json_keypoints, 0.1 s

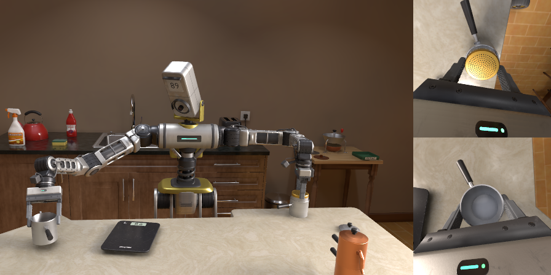R 586 -537 88, 56 9 -82, 16 -99 0, 81. L 381 471 103, 0 0 -100, -98 19 0, 72. Base. Camera 1779 -145 661, -97 13 -22, 13 99 4
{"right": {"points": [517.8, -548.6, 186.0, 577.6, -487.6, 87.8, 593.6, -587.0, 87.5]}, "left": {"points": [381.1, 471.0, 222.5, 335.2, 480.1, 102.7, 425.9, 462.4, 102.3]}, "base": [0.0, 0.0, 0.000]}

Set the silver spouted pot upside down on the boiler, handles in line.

{"right": {"points": [515.8, -534.2, 225.0, 577.1, -473.3, 130.3, 593.1, -562.4, 126.7]}, "left": {"points": [381.7, 470.6, 221.5, 322.2, 482.4, 101.7, 440.2, 459.1, 101.2]}}
